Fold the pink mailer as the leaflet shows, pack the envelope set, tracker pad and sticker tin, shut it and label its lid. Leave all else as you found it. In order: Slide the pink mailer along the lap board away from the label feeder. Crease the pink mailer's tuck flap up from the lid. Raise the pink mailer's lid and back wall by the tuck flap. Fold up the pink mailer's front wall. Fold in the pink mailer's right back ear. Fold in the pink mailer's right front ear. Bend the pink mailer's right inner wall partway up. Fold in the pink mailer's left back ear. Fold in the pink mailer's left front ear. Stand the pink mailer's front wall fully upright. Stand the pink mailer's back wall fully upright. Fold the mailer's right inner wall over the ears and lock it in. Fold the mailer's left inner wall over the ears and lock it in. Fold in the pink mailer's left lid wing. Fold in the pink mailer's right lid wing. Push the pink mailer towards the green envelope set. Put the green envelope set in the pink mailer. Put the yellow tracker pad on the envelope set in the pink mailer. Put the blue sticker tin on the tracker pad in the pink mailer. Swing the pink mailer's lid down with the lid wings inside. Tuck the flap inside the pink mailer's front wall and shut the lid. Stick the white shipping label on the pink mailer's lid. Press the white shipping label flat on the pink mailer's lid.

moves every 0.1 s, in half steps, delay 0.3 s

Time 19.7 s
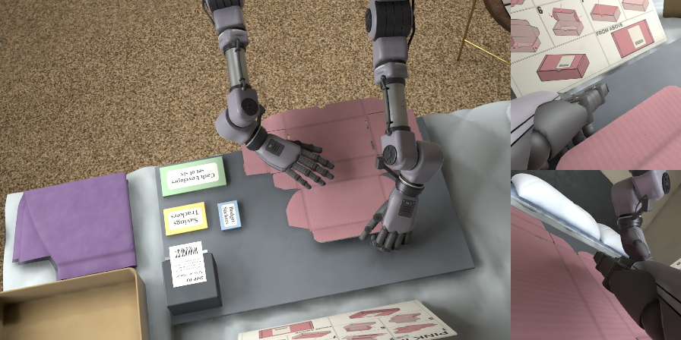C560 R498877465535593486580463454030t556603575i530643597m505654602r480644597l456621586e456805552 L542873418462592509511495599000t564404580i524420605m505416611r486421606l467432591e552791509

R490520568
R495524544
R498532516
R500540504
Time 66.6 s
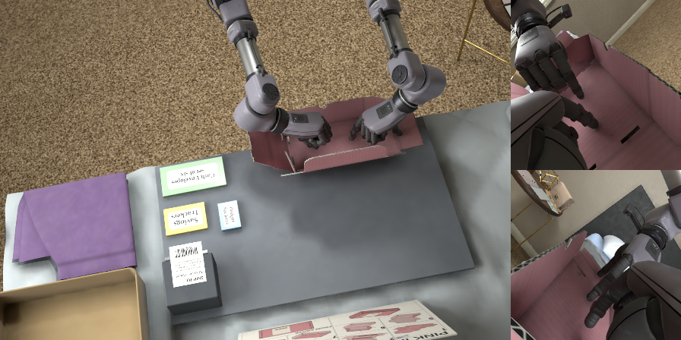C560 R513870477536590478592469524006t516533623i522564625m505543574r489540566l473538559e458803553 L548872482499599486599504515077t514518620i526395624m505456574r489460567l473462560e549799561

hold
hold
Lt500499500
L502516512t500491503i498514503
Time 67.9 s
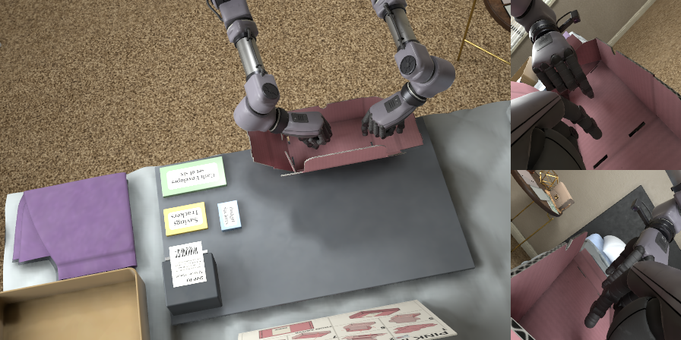C560 R512870478537590478592469524006t515533623i522564625m505543574r489540566l473538559e458803553 L554866482499599483599504516048t515498625i524413626m505456574r489460566l473462559e552800563

L573504472491502503500t500501500i500498500m500499500r500500501l500500499
Rt508464502 L545508458492502501500t500505499i501492499m500500501r500500501l500500501
L521510451l500500501
L506514446498498500500
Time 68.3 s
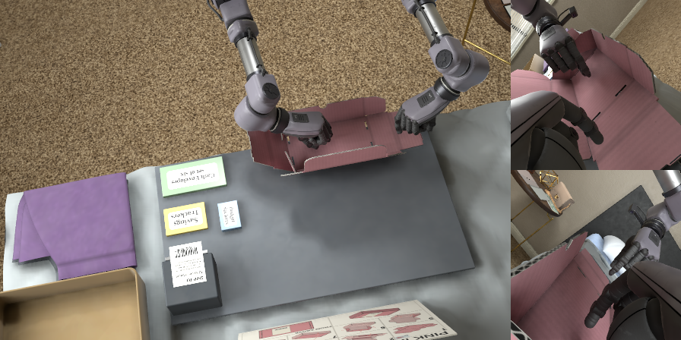C560 R513870478537590477592469524007t515532622i522564625m505543574r489540566l473538559e458803553 L574865480499597477599504515034t516489625i523422626m505457572r489460565l473462559e566799564

Rt508464503 L500518443498496500500i500499500
Rt508464503 L483526453498492498500
L466530469501490496500
Rt508464503 L460524486501494496500
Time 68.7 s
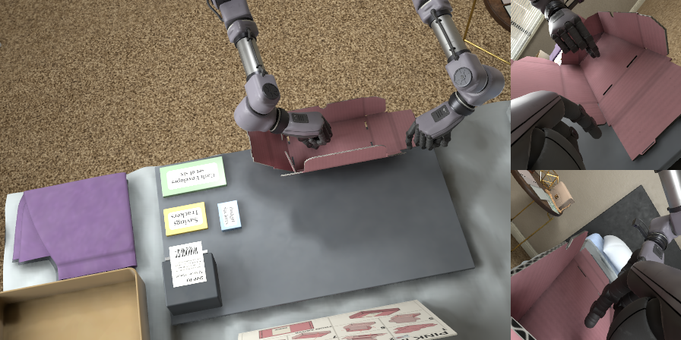C560 R513870478536590477592469524006t515532622i522564625m505543574r489540566l473538559e458803553 L579867468499597474599505515048t515497624i524410625m505457574r489460566l473462559e572791551

L465508501498500498500
Rt509464503 L472490526494506499500
L473478548492510501500
Rt508463502 L469474562488508500500
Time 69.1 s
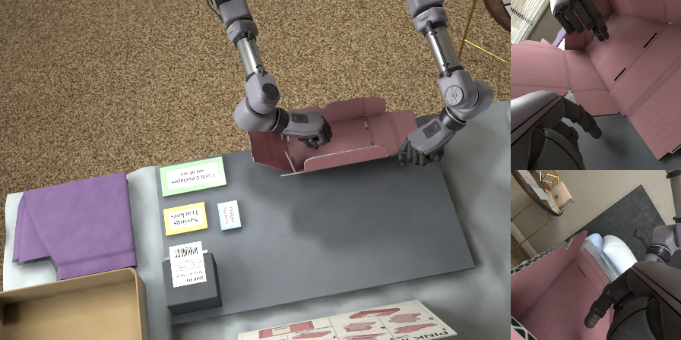C560 R512870478536590477592469524005t516533623i522564625m505543574r489540566l473538559e458803553 L574871461502596473598504520049t515497624i524410625m505457574r489460566l473462559e570784540

L465476561482504501500
L452482553473502502500
Rt508462501 L438490539465504501500
L433504518464506501500i500498500
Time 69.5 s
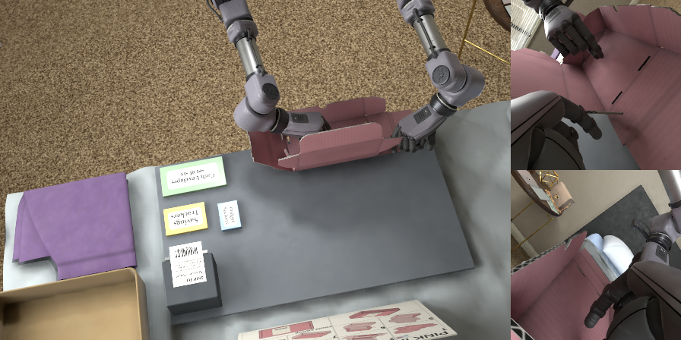C560 R512870477536590478592469524005t516533623i522564625m505543574r489540566l473538559e458803553 L568865469501594466599504515048t515497624i524411626m505457574r489460566l473462559e565795554

L435516500462506500500
Rt508462502 L447522488467504501500
Rt507462502 L456524485473504502500i500497500
L488506500494502501500
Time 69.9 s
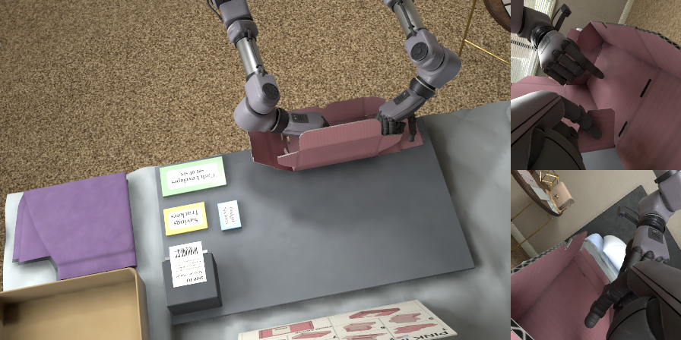C560 R513870477536590477592469524006t516532622i522564625m505543574r489540566l473538559e458803553 L555864473499581442599508510048t515497624i524412626m505457574r489460566l473462559e554803574

L519486521518498501500
L543478525532496501500
Rt507461502 L548486517536496501500
L551492508538496502500i500501500
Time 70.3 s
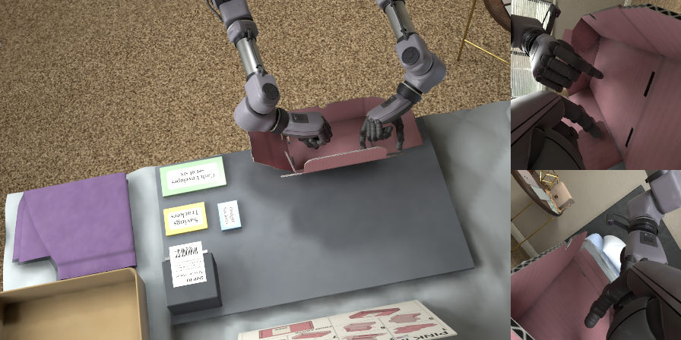C560 R513870478537590477592469524006t516533623i522564625m505543574r489540566l473538559e459803553 L551865471498576435599509508049t515497624i525409626m505457574r489460566l473462559e552803574

L551498508536496501500
L548504527532498501500
L541512553528500502500
Rt507461501 L534518582524500504500
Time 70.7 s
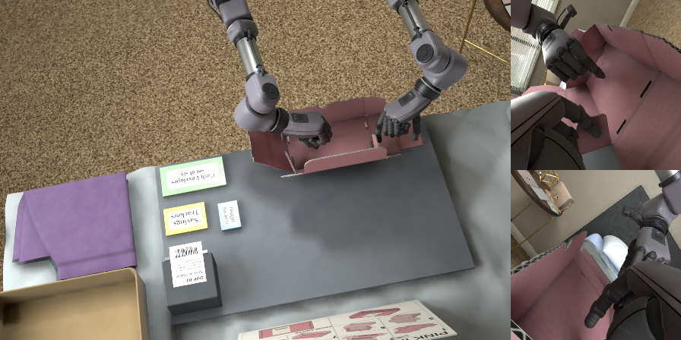C560 R513870478536590477592469524006t516533623i522564625m505543574r489540566l473538559e458803553 L562862474499590457599508513049t515497624i524409626m505457574r489460566l473462559e558802570

Rt508462501 L530520599520500503500
L520518608516500502500
Rt508463501 L513514605512500502500
L497514589508500501500
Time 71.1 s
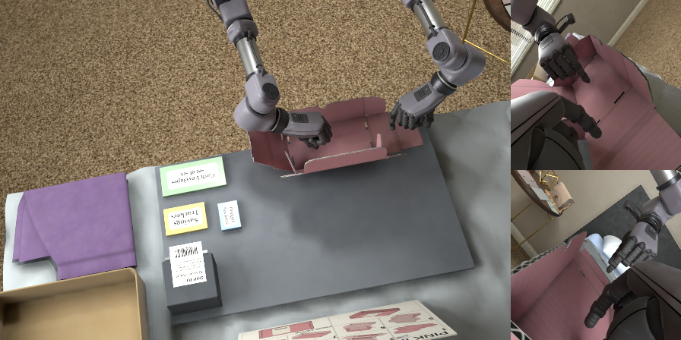C560 R513870478536590478592469524006t516533623i522564625m505543574r489540566l473538559e458803553 L571865486497597474599507515049t515497624i524410626m505457574r489460566l473462559e566801570

L480514564
L463516543
L453518531502500498500
L457508506503500496500
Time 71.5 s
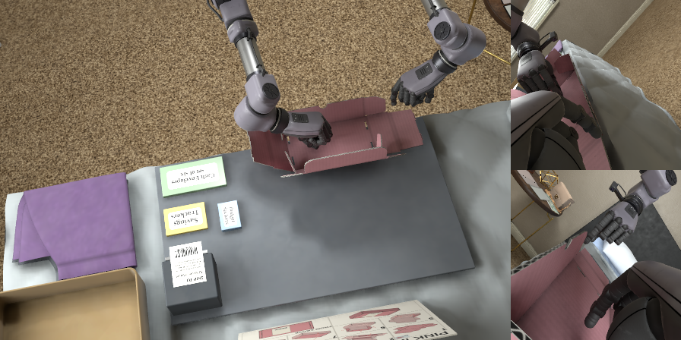C560 R513870478536590477592469524006t516532623i522564625m505543574r489540566l473538559e458803553 L572867505497598481599506515049t515497624i524410626m505457574r489460566l473462559e569804586

L471496477501500496500
Rt508462502 L487482450503500496500
L491476436504500499500
L479480434504500503500
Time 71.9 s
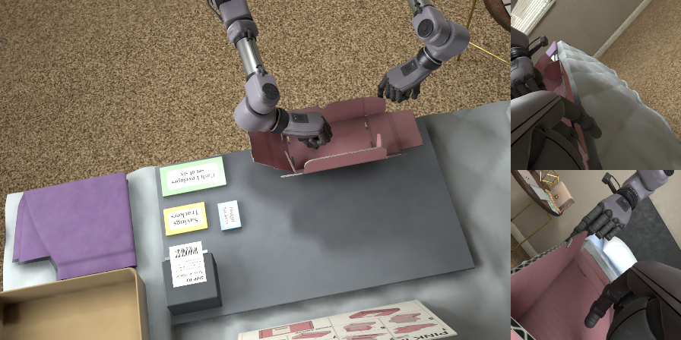C560 R513870478536590477592469524006t516533622i522564625m505543574r489540566l473538559e459803553 L565869509498598482599505515049t515497624i524410626m505457574r489460566l473462559e562805591

L464488444505500505500
L446498466508500503500
Rt508463502 L438504483508500503500
L431514502508500503500
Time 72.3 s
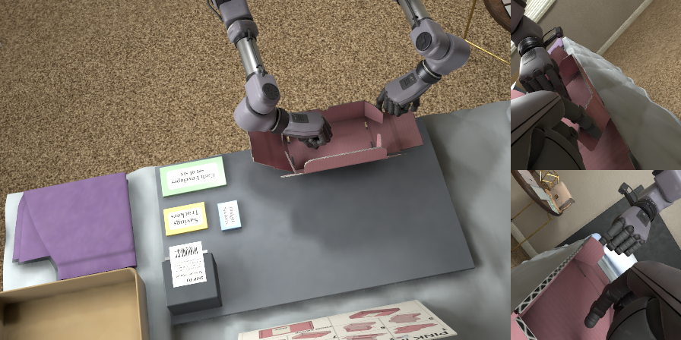C560 R513870478536590477592469524006t516532622i522564625m505543574r489540566l473538559e458803553 L560865494498599485599505515048t515497624i524411626m505457574r489460566l473462559e558803575

L435522517510500501500
L465514515504500501500
L506496501498500500500
Rt508463503 L541486496492498499500
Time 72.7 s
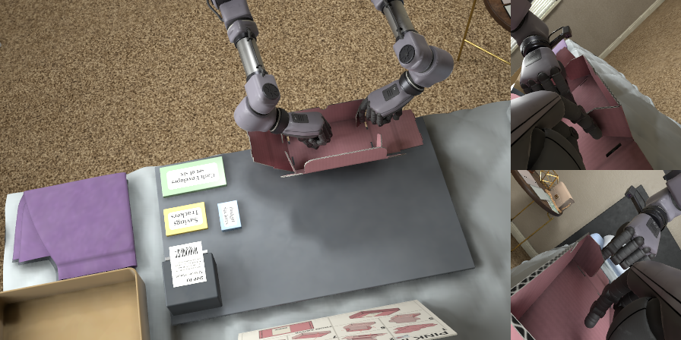C560 R513870478536590477592469524006t516532622i522564625m505543574r489540566l473538559e458803553 L549866491496599490599506515048t515497624i524411626m505457574r489460566l473462559e551802571

Rt508464503 L557484500490498499500
L557488512490500499500
L550494520490502499500
L532498519
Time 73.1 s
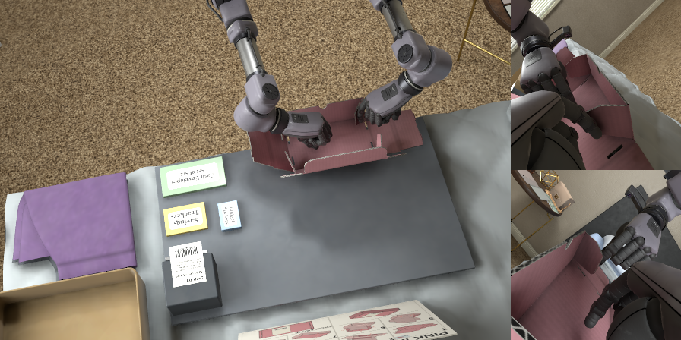C560 R512870477536590477592469524005t516533622i522564625m505543574r489540566l473538559e458803553 L552865491497599487599505516049t515497624i524410626m505457574r489460566l473462559e550803571

hold
Rt508463502
hold
Rt507462502
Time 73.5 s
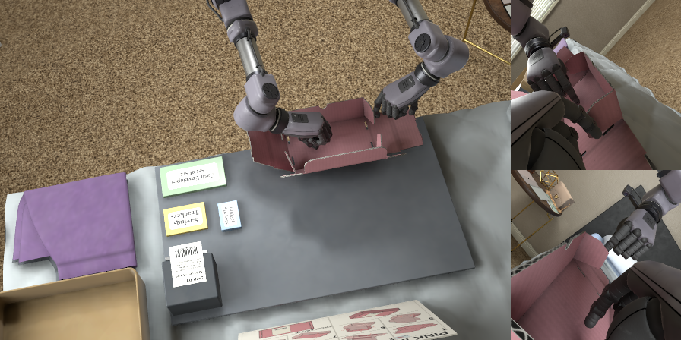C560 R512870478536590477592469524006t516533623i522564625m505543574r489540566l473538559e458803553 L561863493498598482599505515049t515497624i524410626m505457574r489460566l473462559e558804576

hold
Rt507461501
L497504510
hold
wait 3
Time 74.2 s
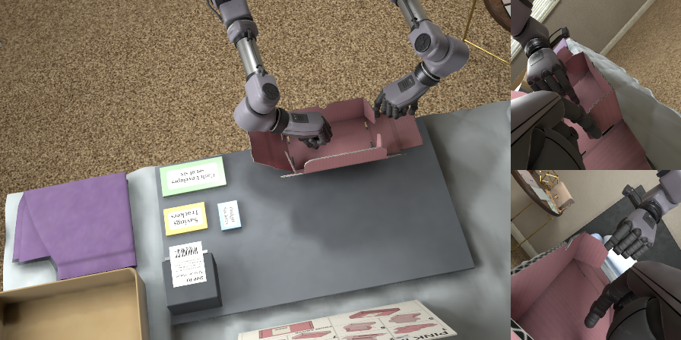C560 R513870478536590477592469524006t516532622i522564625m505543574r489540566l473538559e458803553 L561863493498598482599505515049t515497624i524410626m505457574r489460566l473462559e558804576

hold
hold
hold
Rt508463502
hold
hold
L497504506
Rt508464503
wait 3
R489534517 L504498503503494505500t499502500i500498500
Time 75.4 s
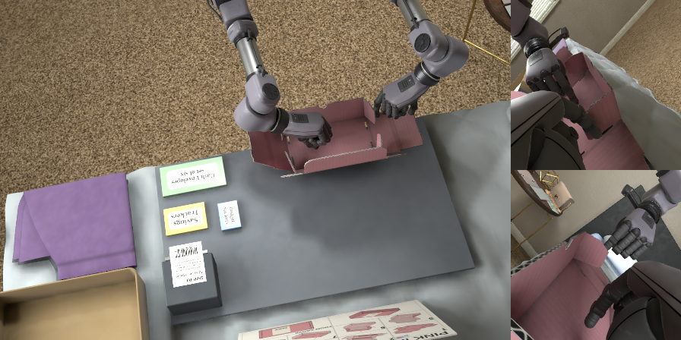C560 R513870478536590477592469524006t516533623i522564625m505543574r489540566l473538559e458803553 L561864493498598482599505515049t515497624i524410626m505457574r489460566l473462559e558804576

R489532517 L508494499507488509500t500506500i501495500
Rt507462501 L515492494510482514500t500509500i501492500
R489532517 L515492492514476516500t500509500i501490500
L518490490515472520500t500509499i501491499
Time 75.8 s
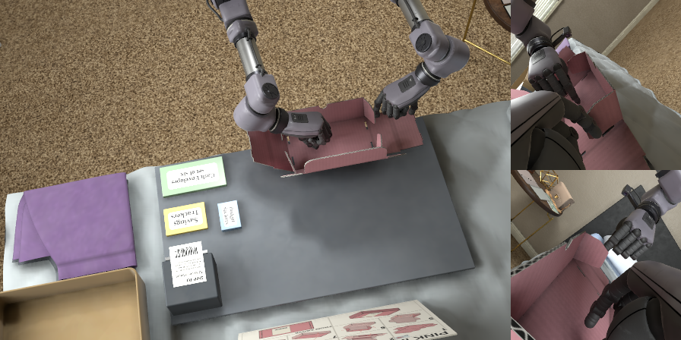C560 R512870478536590477592469524005t516533623i522564625m505543574r489540566l473538559e458803553 L561863493496598483598507518050t515498624i525409626m505457574r489460566l473462559e558804576

L515492492517470523500t500506499
L513494494519470521500i500498499
L509494495521468521500i500499500
L507496497521468519500
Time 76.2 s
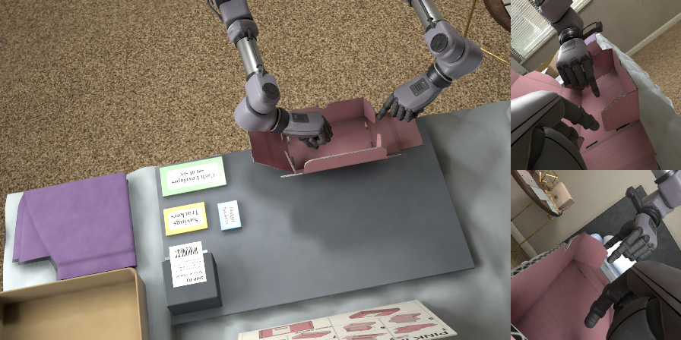C560 R513870478537590478592469524007t516531623i522564625m505543574r489540566l473538559e459803553 L565861491486599491592517536068t515510624i526397625m505457574r489460566l473462559e565802574

L504500499522468517500
L500502500522468517500
L498504502524468518500
L495504503524468518500
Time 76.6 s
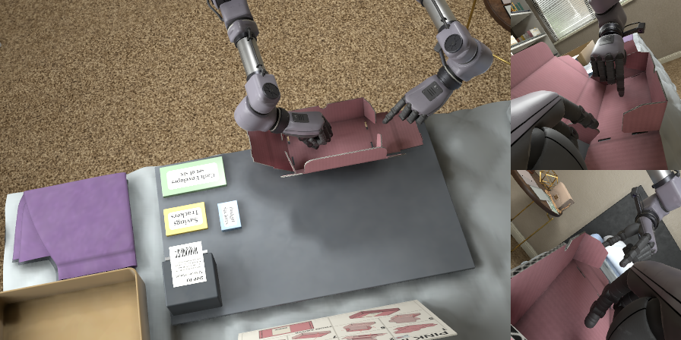C560 R513870478537590478592469524007t516531623i522564625m505543574r489540566l473538559e459803553 L567859489471596502576522561071t515512623i526395625m505457574r489460566l473462559e571801573

L495504503522468515500
L493508507522468515500
L489508506522468517500
L487508506521466519500
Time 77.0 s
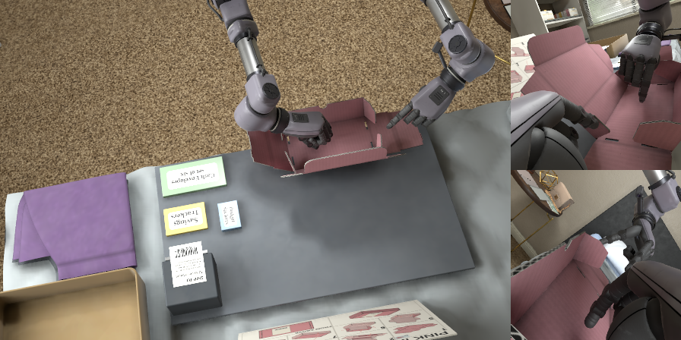C560 R513870478537590478592469524007t516531623i522564625m505543574r489540566l473538559e459803553 L567859489459591509559519579071t515512623i526395625m505457574r489460566l473462559e572801574

L487508506519466519500
Rt507465502 L485510508519468519500
L483512508519468519500
L481512507517468519500
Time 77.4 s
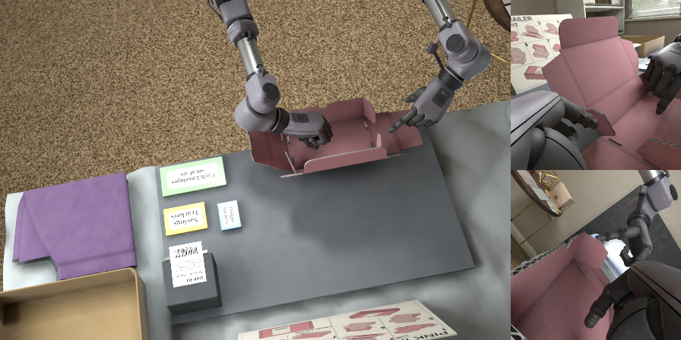C560 R513870478537590478592469524007t516531623i522564625m505543574r489540566l473538559e459803553 L565860489445583511536512593071t515512623i526395625m505457574r489460566l473462559e572802577

L478512511517466521500
Rt508466502 L478512511517466523500
L476514513517466523500
L476514513517468521500
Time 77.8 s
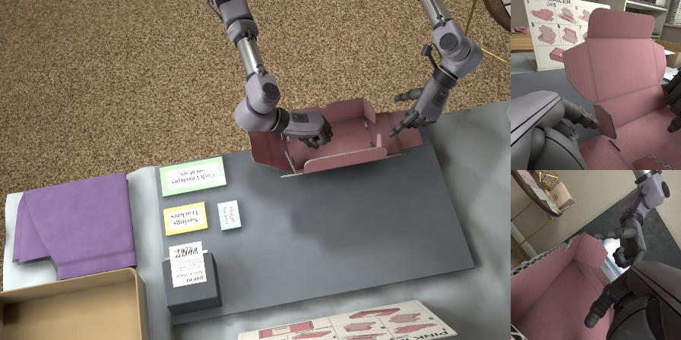C560 R513870478537590478592469524007t516531623i522564625m505543574r489540566l473538559e459803553 L561862489431572506509501600071t515512623i526395625m505457574r489460566l473462559e569803583

L478514513515470518500
L484510510510478514500
L487508508506484511500
Rt508467502 L489506506505488507500
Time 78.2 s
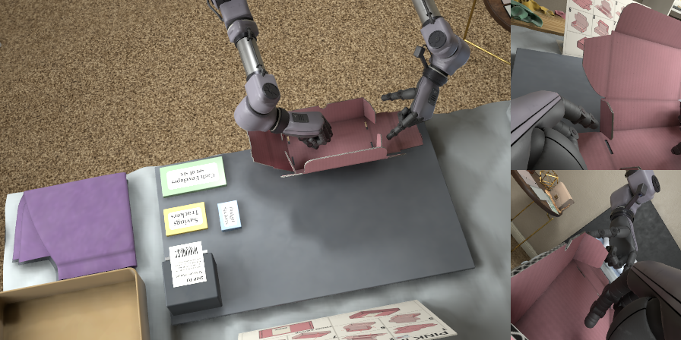C560 R513870478537590478592469524007t516531623i522564625m505543574r489540566l473538559e459803553 L556864490420560496487489598071t515512623i526395625m505457574r489460566l473462559e565805588

L489506508505490507500
Rt508467503 L491506509505490507500
L491506509503492507500
Rt507467503 L493506507501494504500
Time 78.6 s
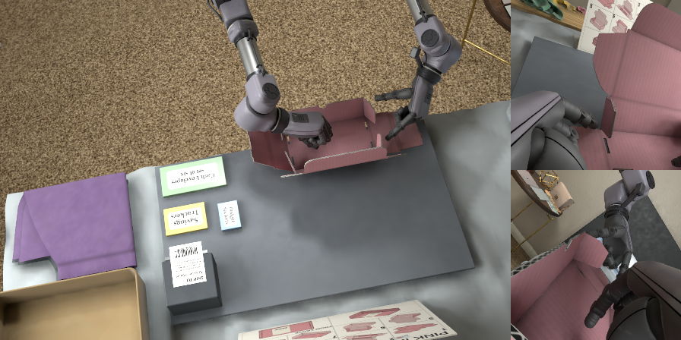C560 R513870478537590478592469524007t516532623i522564625m505543574r489540566l473538559e459803553 L554864491417556491479484596071t515512623i526395625m505457574r489460566l473462559e563805590

hold
Rt507466502
hold
Rt507465501 Lt500506498i501491496
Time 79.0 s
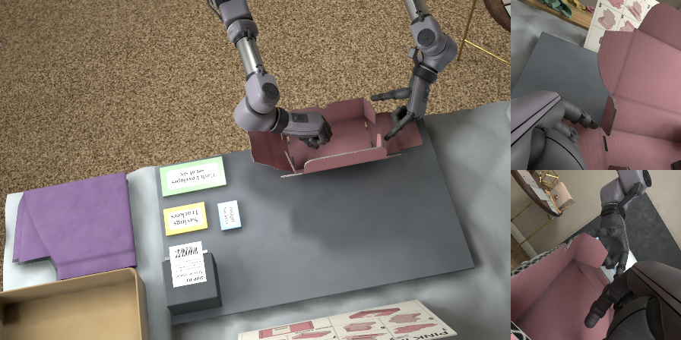C560 R513870478537590478592469524006t516533624i522564625m505543574r489540566l473538559e458803553 L553865491416553487474481595071t515512623i526395625m505457574r489460566l473462559e562805592

Lt499515493i501493497
Rt507464501 Lt498518491
Li501494496
Li501493496
Li501492496
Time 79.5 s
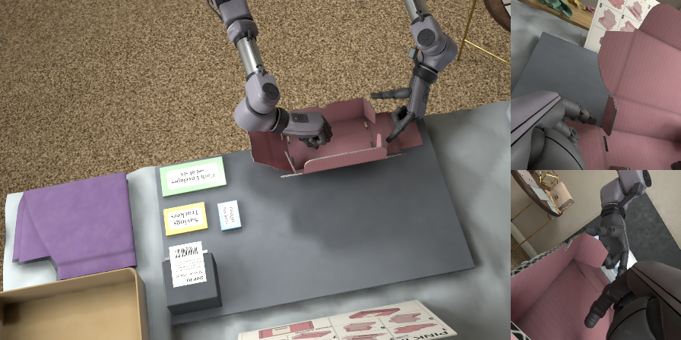C560 R513870478537590478592469524006t516532623i522564625m505543574r489540566l473538559e458803553 L553865491416553487474482595084t514522619i527388622m505457574r489460566l473462559e562805592

Li501489494
Li501491494
Rt507464502
Li501495496
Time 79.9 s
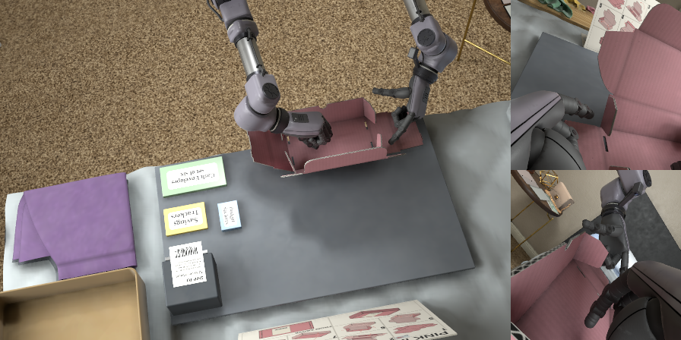C560 R513870478537590478592469524007t516532623i522564625m505543574r489540566l473538559e459803553 L553865491416553487474482595096t513531614i528380617m505457574r489460566l473462559e562805592

Li501492494
Li501492493
hold
L493502505i501496496
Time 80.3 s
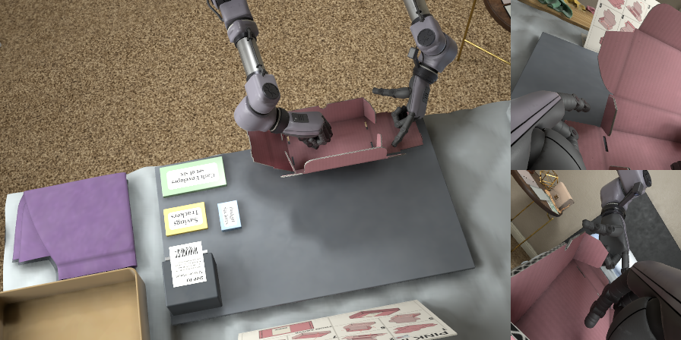C560 R513870478537590478592469524007t516532623i522564625m505543574r489540566l473538559e459803553 L553865491416553487474482595096t513531614i529371611m505457574r489460566l473462559e562805592

L475508502502500498500
L456514497505498497500
L449516492507498495500i501496496
L459516488507502495500i501496496
L479512479509506495500i501496496
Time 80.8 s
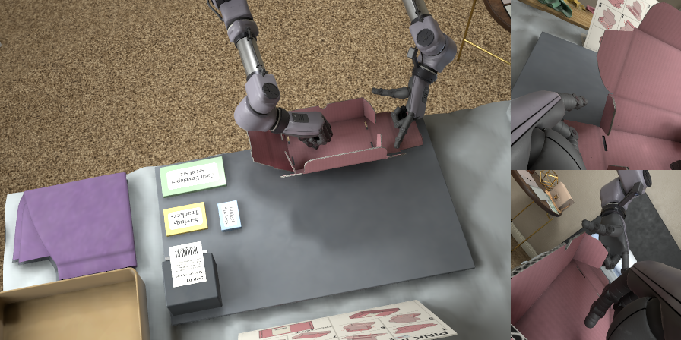C560 R513870478537590478592469524007t516531623i522564625m505543574r489540566l473538559e458803553 L552865491416553488474481595096t513531614i529364605m505457574r489460566l473462559e560805592

L490508470509512495500i501496496
L487504476507518497500t501498501i501496495
L483504489504522499500t501497502i500496495
L486504500t501495503
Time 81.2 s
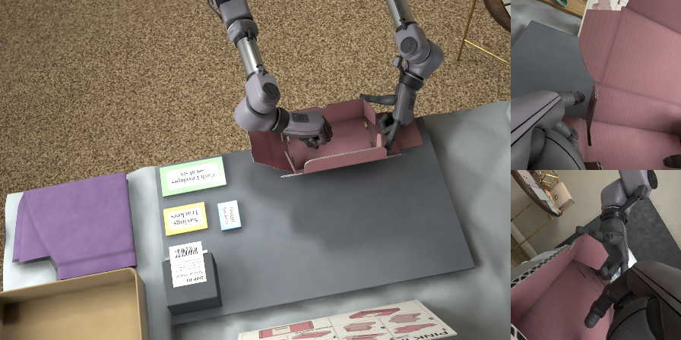C560 R513870478537590477592469524007t515531623i522564625m505543574r489540566l473538559e459803553 L545868488418556492475477594096t512532613i530359600m505457574r489460566l473462559e553805586

L491502503500506500500t501494505
Rt507465502 Lt501493505i500497495
L493502505500500500500i500497495
L491504503t501502499
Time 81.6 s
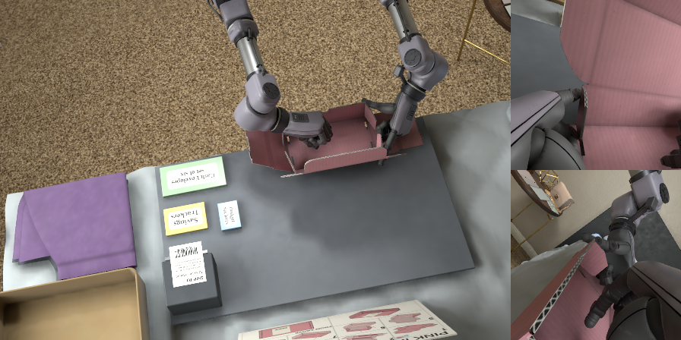C560 R513870478536590478592469524007t516531623i522564625m505543574r489540566l473538559e459803553 L543869484419558503486475596096t512532612i531355595m505457574r489460566l473463559e555804578

Lt501503498i501497495
hold
hold
Lt501499501i500497495
